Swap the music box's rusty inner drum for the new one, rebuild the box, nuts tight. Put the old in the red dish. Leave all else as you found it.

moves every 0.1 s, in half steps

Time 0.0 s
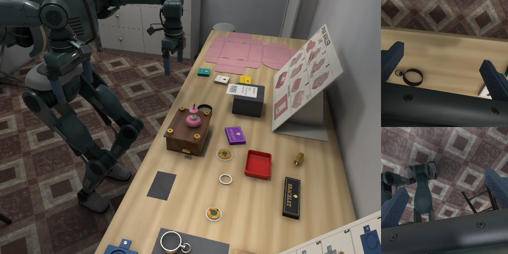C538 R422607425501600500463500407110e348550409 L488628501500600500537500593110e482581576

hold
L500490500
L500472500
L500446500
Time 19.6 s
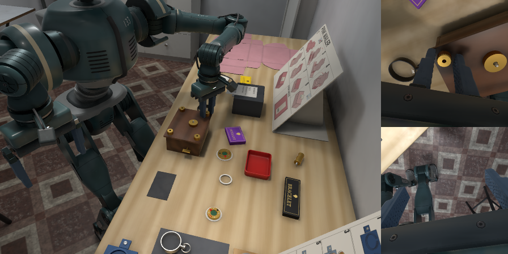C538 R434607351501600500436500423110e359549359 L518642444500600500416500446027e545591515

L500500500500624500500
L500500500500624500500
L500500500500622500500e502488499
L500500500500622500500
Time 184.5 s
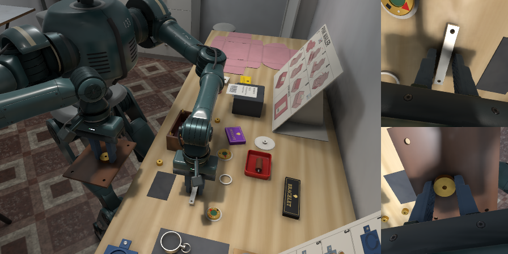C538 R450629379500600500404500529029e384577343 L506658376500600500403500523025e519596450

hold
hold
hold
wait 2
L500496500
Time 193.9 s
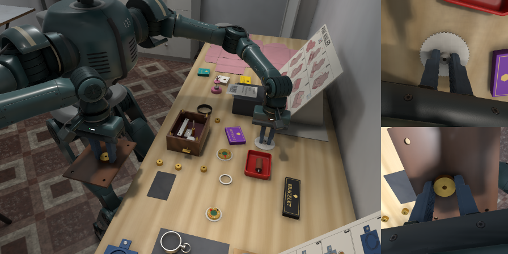C538 R450629379500600500404500529029e384577343 L567659428500600500404500528015e544597500

L500490500
L498476501
L494452500
L485432500
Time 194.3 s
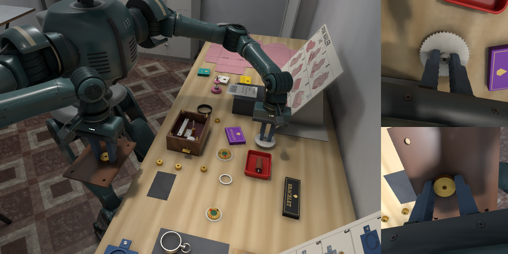C538 R450629379500600500404500529029e384577343 L567654428500600500404500528015e545595500

L459426503
L432436505e505468522
L411450505
L403460506503502501500
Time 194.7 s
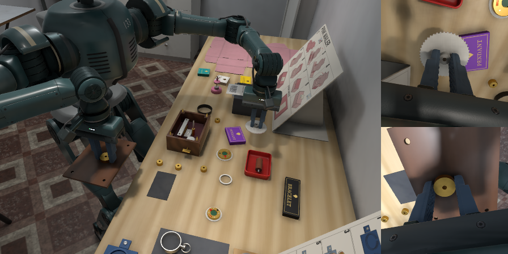C538 R450629379500600500404500529029e384577343 L555640428501600499404501528015e546589504

L399464507
L399464507
L397470506
L396478504
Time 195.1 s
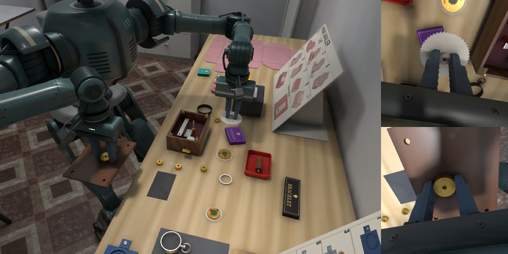C538 R450629379500600500404500529029e384577343 L534633430501600500404501529015e546587504

L395488507
L397496506
L407506505
L422514504
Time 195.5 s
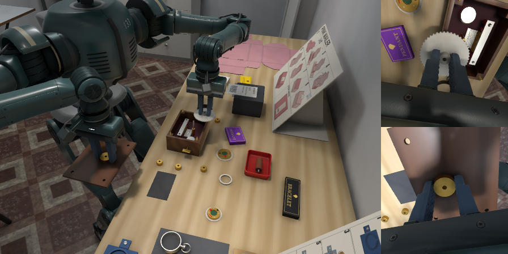C538 R450629379500600500404500529029e384577343 L513632431501600500404501529015e545587499

L451522503
L477524501
L496518501
hold
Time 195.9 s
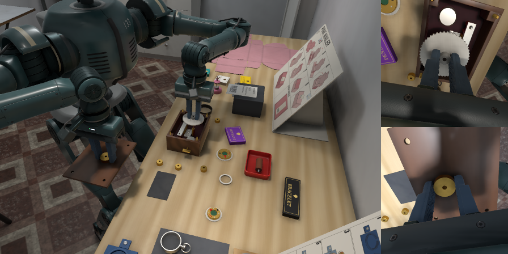C538 R450629379500600500404500529029e384577343 L506636431500600500404500529015e545589496

hold
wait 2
L502502499
L503506501
L501510502
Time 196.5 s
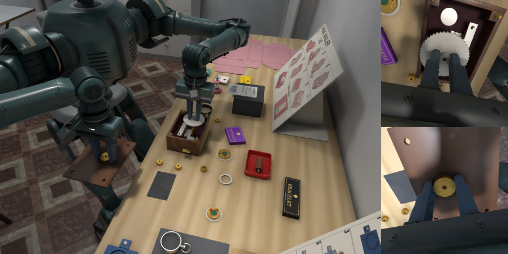C538 R450629379500600500404500529029e384577343 L507637432500600500404500529015e545589496

L500512500
L500512500
L500512500
L501512502
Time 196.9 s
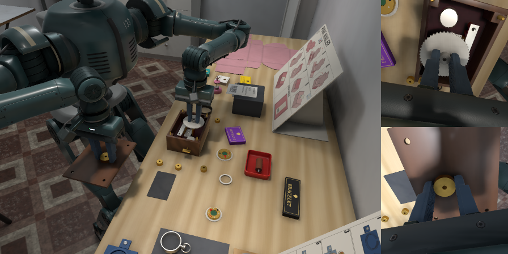C538 R450629379500600500404500529029e384577343 L506639432500600500404500529015e545591497

L501510502
L501510502
L500512500
L500512500
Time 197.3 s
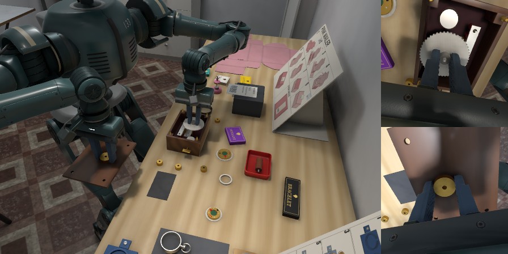C538 R450629379500600500404500529029e384577343 L506642432500600500404500529015e545592497

L500510500
L501508502
L501510502
L501510502
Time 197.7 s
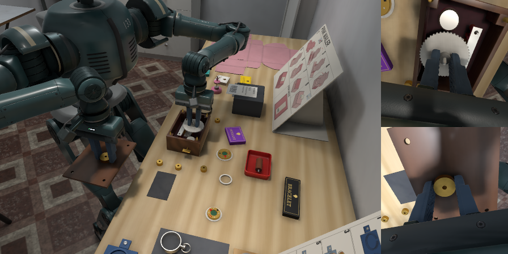C538 R450629379500600500404500529029e384577343 L506644432500600500404500529015e545593497

L500510500
L500510500
L500510500
L501510502
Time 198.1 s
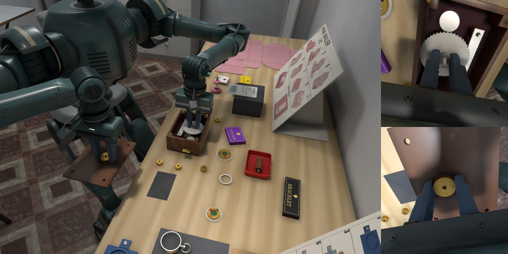C538 R450629379500600500404500529029e384577343 L506645432500600500404500529015e545594497

L501508502
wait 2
L500502500
L500500500500500500511
hold
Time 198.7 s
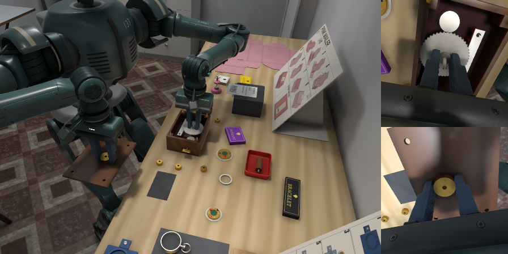C538 R450629379500600500404500529029e384577343 L506646432500600500404500529019e545594497

hold
hold
R503500501 L500496500
R512500511 L500476500
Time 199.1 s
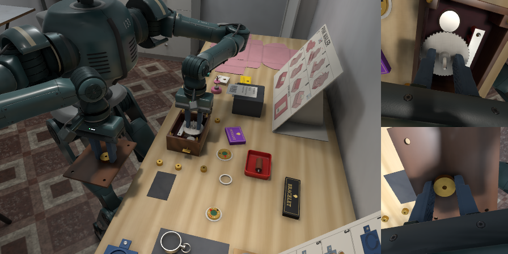C538 R450629379500600500404500529029e384577343 L506645432500600500404500529026e545594497

R524500524 L501452504500498500504
R545500542 L509436516500488500500
R563502558 L521438533500474500500
R575502568 L540458559500462500500
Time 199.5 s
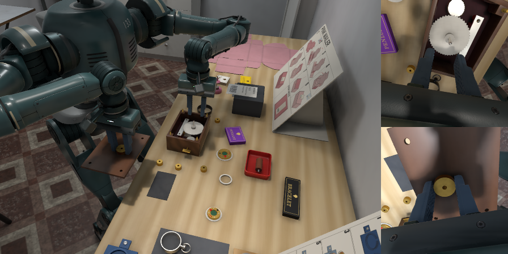C538 R460629389500600500404500529029e398576342 L509633436500600499401500517030e546589501

R578502572e622484520 L557480578500452500500
R578502572e616486528 L563492591501446502500
R577502570 L564494593501446502500
R577502570 L564494593502448499500
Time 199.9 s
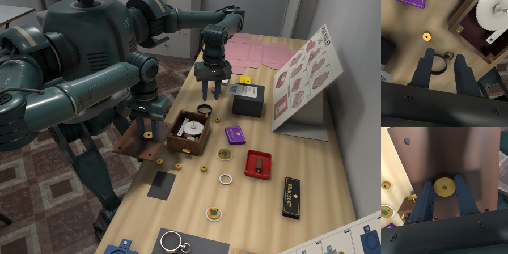C538 R477630403499600500404500529029e423574348 L523631455500600499402500479030e544587524

R578500572 L565494592502448499500
R578500572 L566494594500446500500
R577502570 L565494592500446500500
R577502570 L562494587500446500500
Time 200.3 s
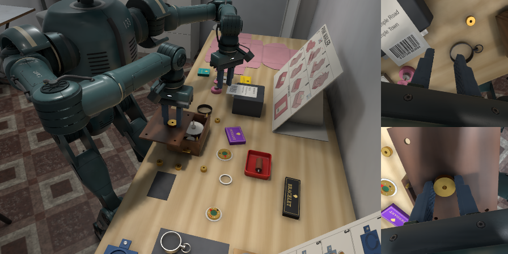C538 R493630419499600500404499529029e443574359 L537630474500600499417500444030e535585547

R576502568 L555494579500448500500
R568508562 L542496560502456499500
R556514551 L527498538502466499500
R537520530 L512498517500480500500
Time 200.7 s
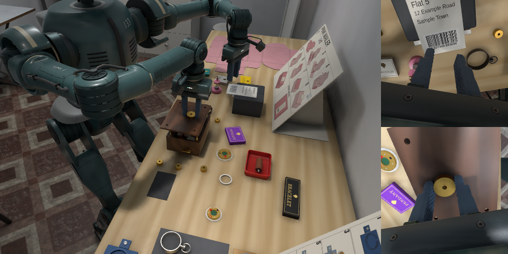C538 R505632430499600500404499529029e457575373 L544629485500600500436500423030e527583558

R517522513
R503516503
hold
hold
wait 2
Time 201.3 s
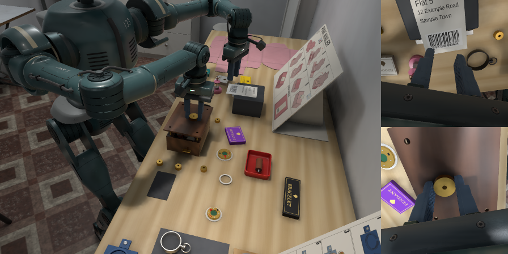C538 R507635432500600500404500529029e458577375 L544629486500600499438500421030e526583559

R500502500
R500506500
R500508500
R500508500
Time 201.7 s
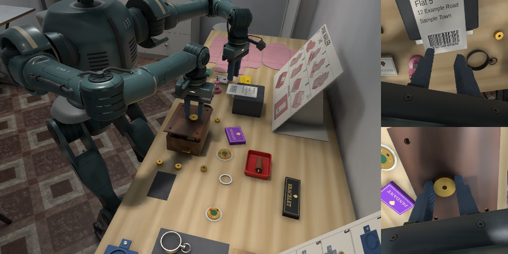C538 R507636432500600500404500529029e458578375 L544629486500600499438500421030e526583559

R500510500
R500510500
R501510502
R501510502
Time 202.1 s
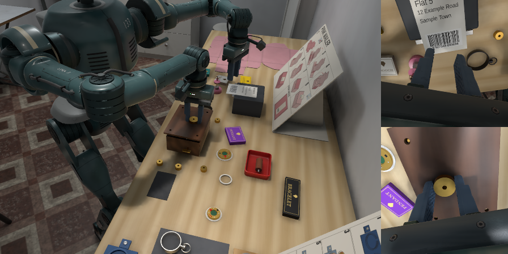C538 R507639432500600500404500529029e458579375 L544629486500600499438500421030e526583559

R500510500
R499508498
R499508498
R500510500
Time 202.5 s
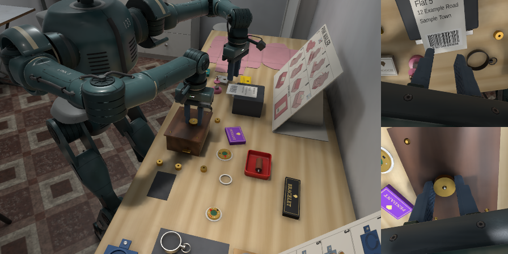C538 R507641432500600500404500529029e458580375 L544629486500600499438500421030e526583559

R500510500
R500508500
R500506500
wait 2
R500504500
R500502500500500500513
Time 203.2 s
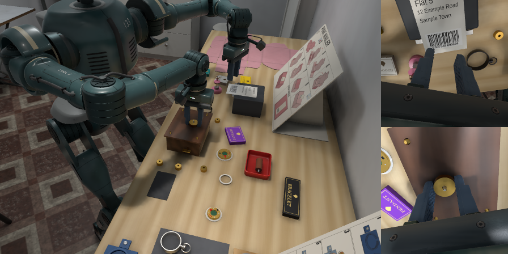C538 R507642432500600500404500529029e459580375 L544629486500600499438500421030e526583559

L502500499
hold
hold
R500498500
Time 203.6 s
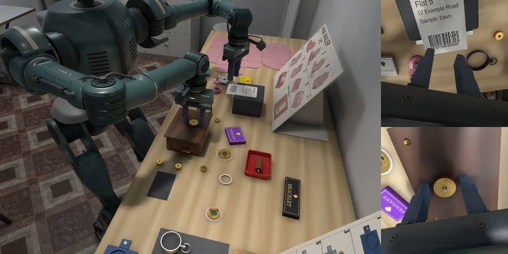C538 R507642432500600500404500529042e459580375 L545629486500600499438500421030e527583559

R500486500
R499472498500496500488
R491458490500484500500
R481452479500470500500
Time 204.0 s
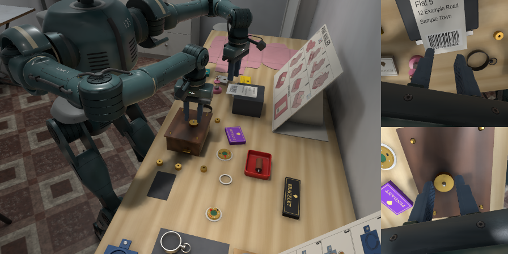C538 R506635430500600500402500521030e458578374 L545629486500600499438500421030e527583559

R459464458500456500500
R442484437500446500500
R432496425501442502500
R429500422501442502500
